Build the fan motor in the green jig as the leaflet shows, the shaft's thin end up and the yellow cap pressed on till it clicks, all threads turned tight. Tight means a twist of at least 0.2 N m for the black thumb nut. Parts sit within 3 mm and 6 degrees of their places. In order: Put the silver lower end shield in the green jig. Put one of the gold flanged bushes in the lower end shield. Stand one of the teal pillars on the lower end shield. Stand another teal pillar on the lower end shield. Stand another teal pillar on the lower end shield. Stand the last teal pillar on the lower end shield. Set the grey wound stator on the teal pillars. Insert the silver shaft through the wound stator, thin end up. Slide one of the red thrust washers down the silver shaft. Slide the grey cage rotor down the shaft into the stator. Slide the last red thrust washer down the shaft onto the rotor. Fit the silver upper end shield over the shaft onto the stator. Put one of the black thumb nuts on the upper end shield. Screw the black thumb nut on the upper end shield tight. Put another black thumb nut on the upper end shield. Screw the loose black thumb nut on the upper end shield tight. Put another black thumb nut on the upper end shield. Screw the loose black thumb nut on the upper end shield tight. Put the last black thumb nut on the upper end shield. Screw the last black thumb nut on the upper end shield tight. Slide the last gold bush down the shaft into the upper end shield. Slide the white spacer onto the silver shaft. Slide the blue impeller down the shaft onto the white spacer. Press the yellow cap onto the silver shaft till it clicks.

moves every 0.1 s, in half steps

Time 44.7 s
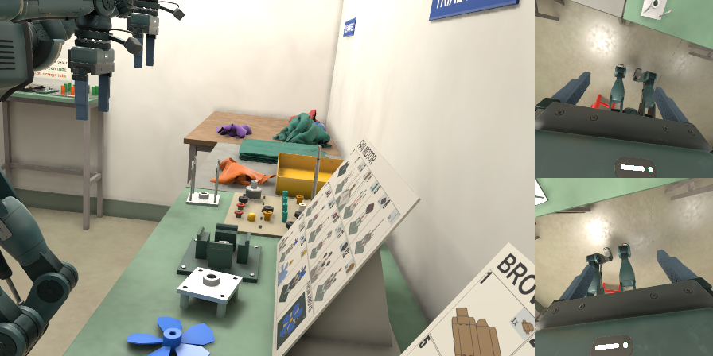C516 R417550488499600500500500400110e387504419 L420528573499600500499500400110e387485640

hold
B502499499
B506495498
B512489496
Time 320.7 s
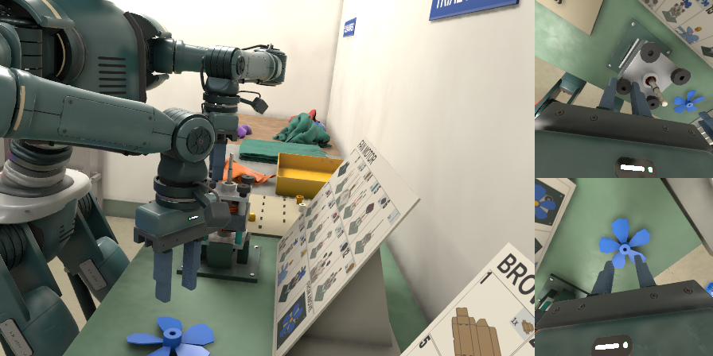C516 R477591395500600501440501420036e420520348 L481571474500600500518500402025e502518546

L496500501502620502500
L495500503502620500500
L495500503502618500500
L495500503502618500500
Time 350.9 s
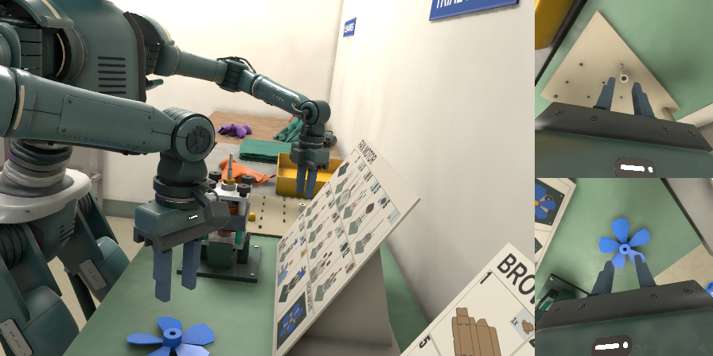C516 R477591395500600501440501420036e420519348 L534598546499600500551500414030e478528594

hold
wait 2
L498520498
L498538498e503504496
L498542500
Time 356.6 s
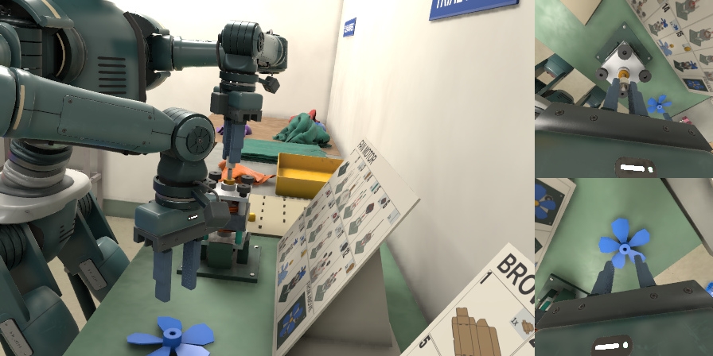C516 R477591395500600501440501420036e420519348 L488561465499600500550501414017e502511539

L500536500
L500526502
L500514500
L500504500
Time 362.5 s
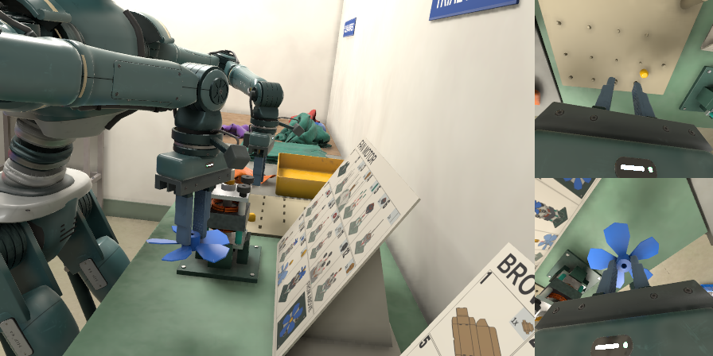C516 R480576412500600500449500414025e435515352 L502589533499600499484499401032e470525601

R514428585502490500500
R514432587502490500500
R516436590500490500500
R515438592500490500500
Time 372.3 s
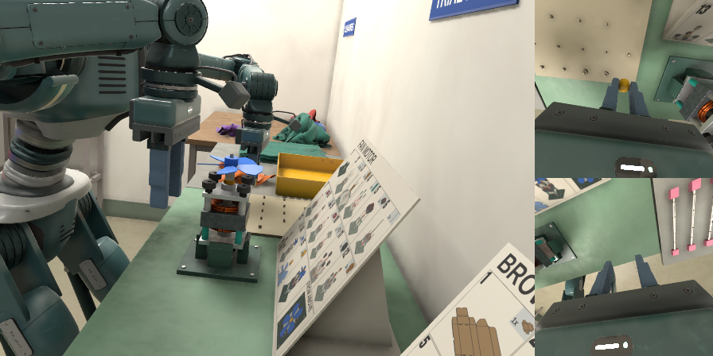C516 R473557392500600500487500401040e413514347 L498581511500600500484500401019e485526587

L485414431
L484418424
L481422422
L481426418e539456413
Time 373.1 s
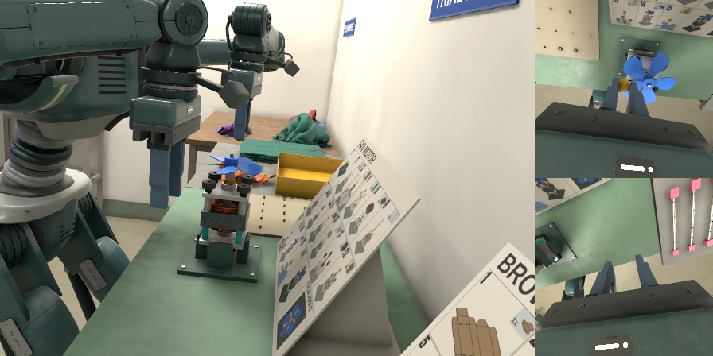C516 R473557392500600500487500401040e413514347 L491550476499600500484500401019e501510552

L482460426e503458423
L487478445e496456449
L492496464e497474471
L497512481e500498486
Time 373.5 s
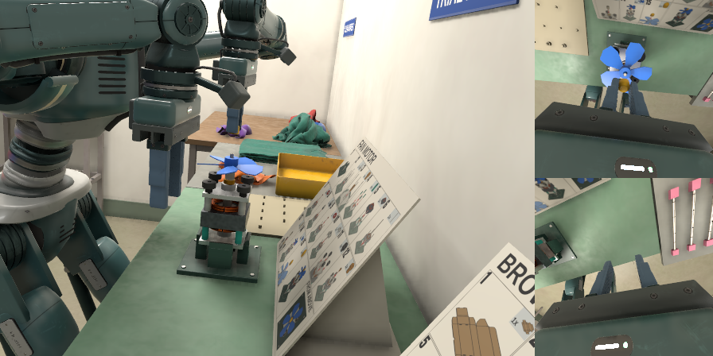C516 R473557392500600500487500401040e413514347 L488546466499600500484500401019e501502540

L501522494e502510498
L500518500
hold
hold
hold
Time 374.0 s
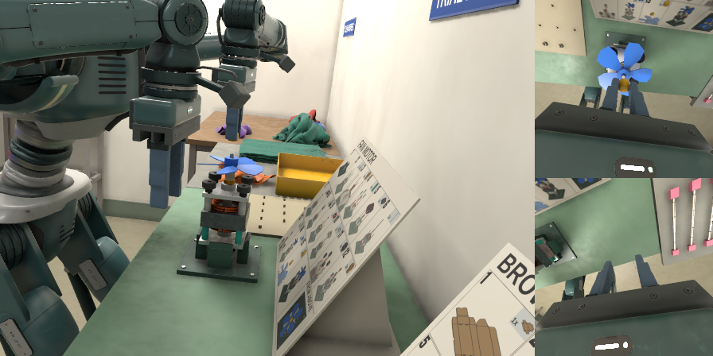C516 R473557392500600500487500401040e413514347 L488549465499600500484500401019e501503539

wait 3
L502512500
L500524500
L500528500500500502500
L500526500
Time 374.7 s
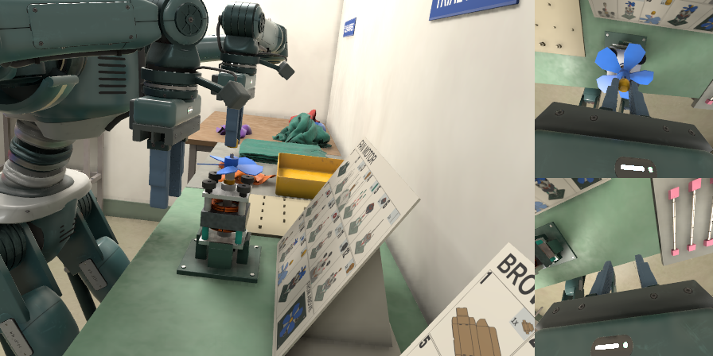C516 R473557392500600500487500401040e413514347 L488553465499600500484500401019e502505539

L500522500
L500516500
hold
L500502500
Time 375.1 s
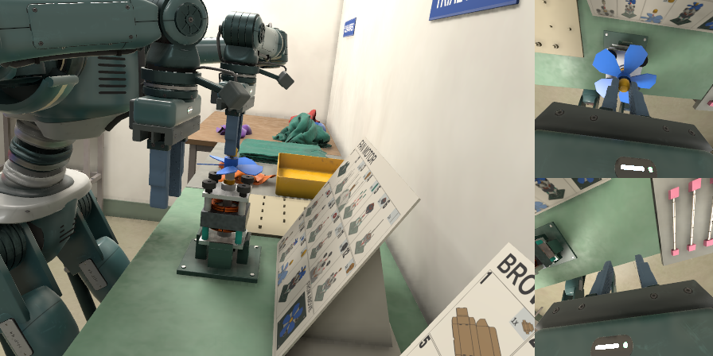C516 R473557392500600500487500401040e413514347 L488556465499600500484500401019e502507539

hold
hold
L500508500
L500514500
L500518500
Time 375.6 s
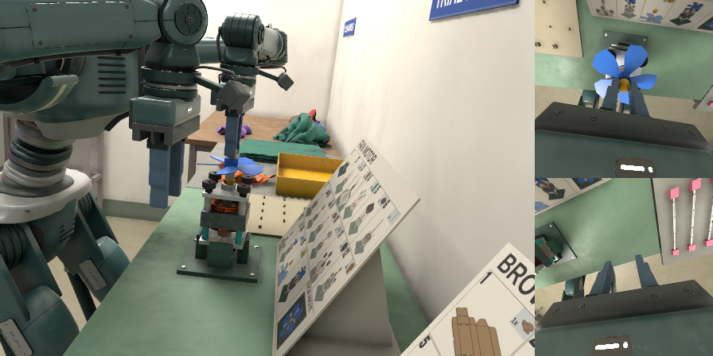C516 R473557392500600500487500401040e413514347 L488557465499600500484499401019e502508539

L500524500
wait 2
L500520502
hold
L500518502
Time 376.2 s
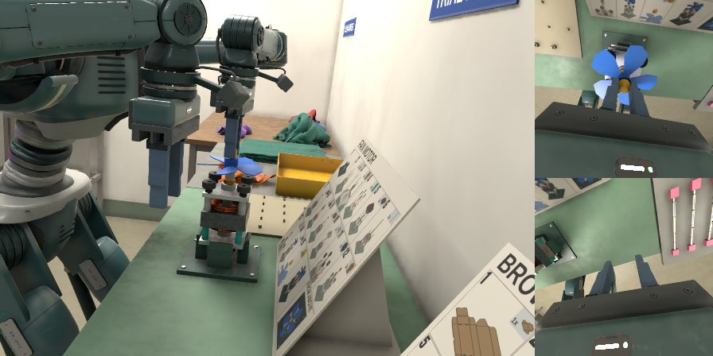C516 R473557392500600500487500401040e413514347 L488557465499600499484499401019e502508540

L500510500
L500502500502500500510
L502500500502500500509
hold
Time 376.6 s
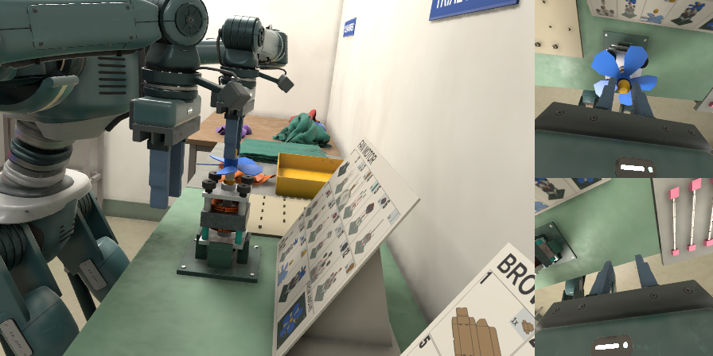C516 R473557392500600500487500401040e413514347 L488558465499600500484500401028e502508539

L500498500
L500496500
L500488500
L500478500
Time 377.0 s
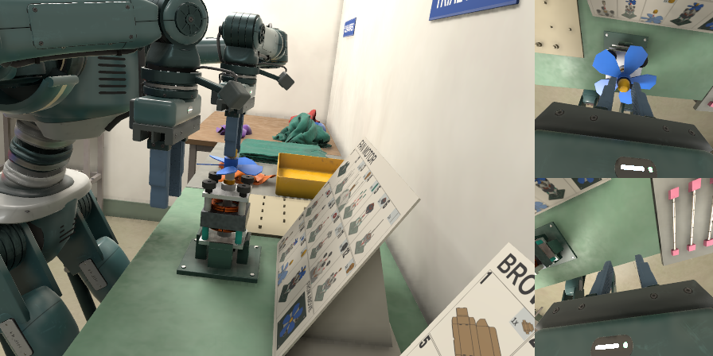C516 R473557392500600500487500401040e413514347 L488556465499600500484500401028e502508539

L500472500
L500474500
L500482500
hold
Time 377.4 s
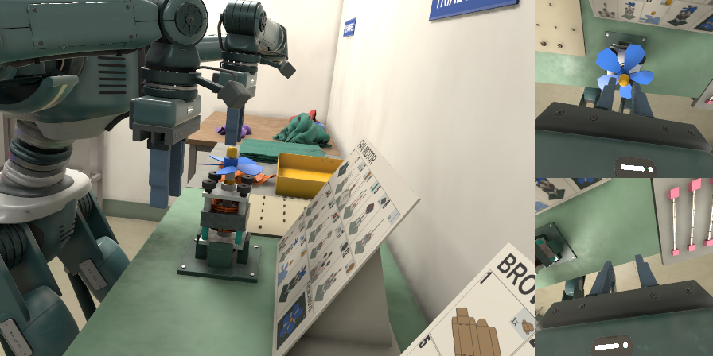C516 R473557392500600500487500401040e413514347 L488551465499600500484500401028e501505539

hold
L500502500500500500472
hold
hold
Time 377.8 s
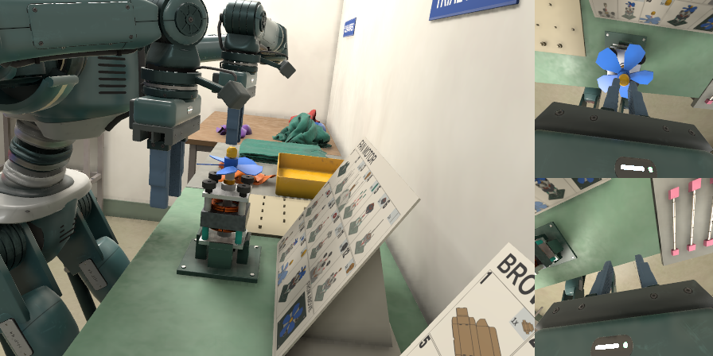C516 R473557392500600500487500401040e413514347 L488551465499600500484500401016e501505539

hold
hold
hold
L500502500
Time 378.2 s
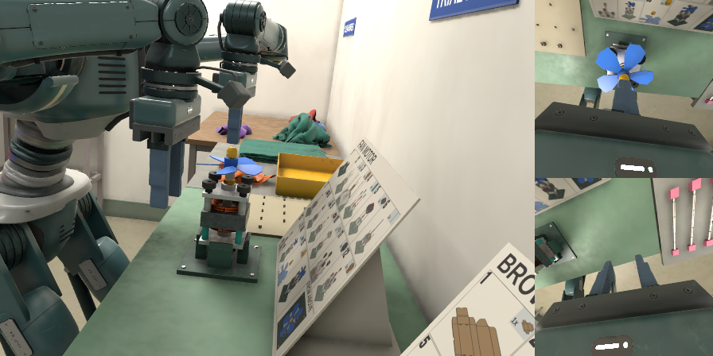C516 R473557392500600500487500401040e413514347 L488551465499600500484500401000e501505539

L500508500
L500516500
L500518500
L500518500
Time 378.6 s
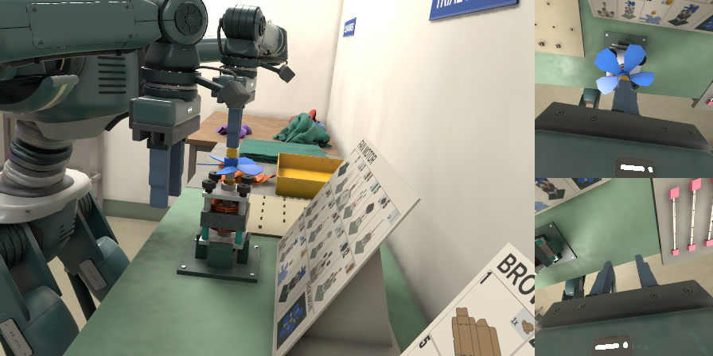C516 R473557392500600500487500401040e413514347 L488553465499600500484500401000e502506539

L500526502
L500532502
L500534502
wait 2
L500518502
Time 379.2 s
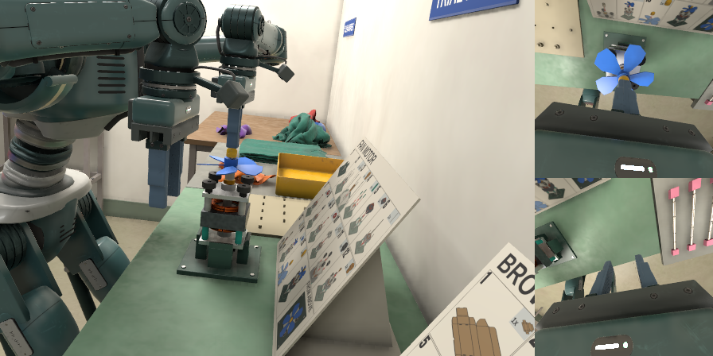C516 R473557392500600500487500401040e413514347 L488553465500600499484499401000e502506539

L500504500
L502500500
L500498502
L499484504
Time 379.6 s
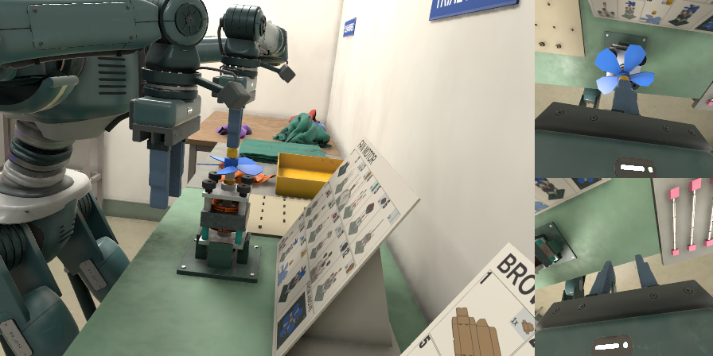C516 R473557392500600500487500401040e413514347 L488553465499600500484500401000e502506539

L498466510500500500540
L493452531500500500540
L487448555500500500540
L482450574500500500540
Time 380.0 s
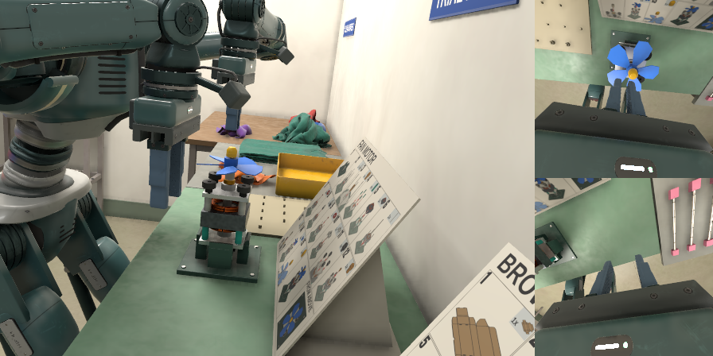C516 R473557392500600501487501401040e413514347 L487544472499600500484500401016e501502545

L480458582500500500534e483478578
L479464588e473468587
L477470591e465468591
L477478591e461480591
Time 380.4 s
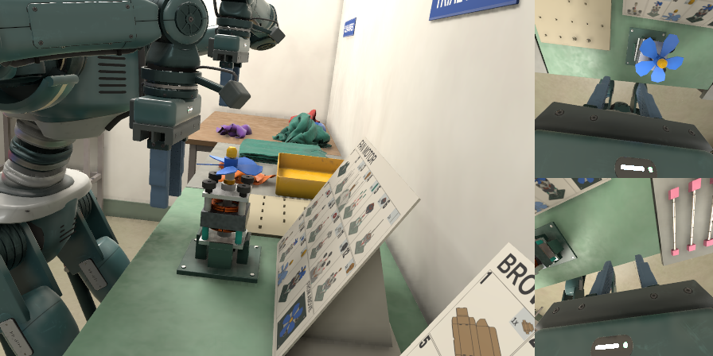C516 R473557392500600501487501401040e413514347 L482536490499600500484500401050e495496563

L477484589
L481492580
L485500564502502500500
L489508543
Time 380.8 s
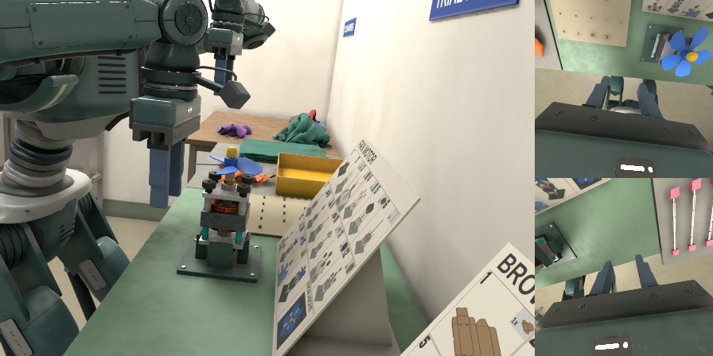C516 R473557392500600501487501401040e413514347 L478534507500600500483500401050e487497579

L494512523
L498510510
hold
hold
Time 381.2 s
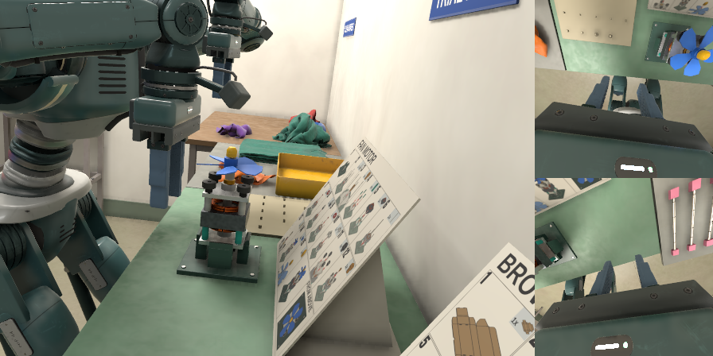C516 R473557392500600500487500401040e413514347 L477536510499600500483500401050e486499583

hold
hold
hold
hold
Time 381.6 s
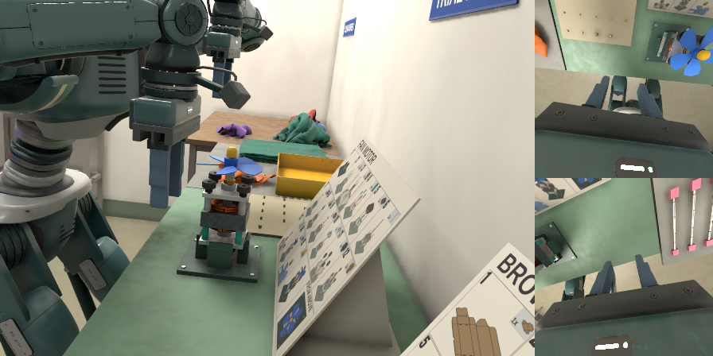C516 R473557392500600500487500401040e413514347 L477536510499600501483500401050e486499582

hold
hold
hold
hold
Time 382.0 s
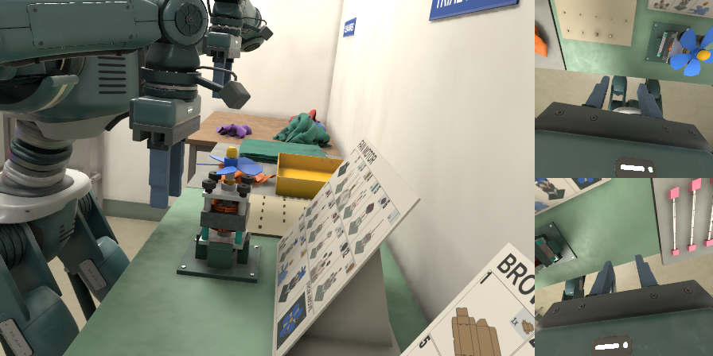C516 R473557392500600500487500401040e413514347 L477536510499600501483500401050e486499582

done
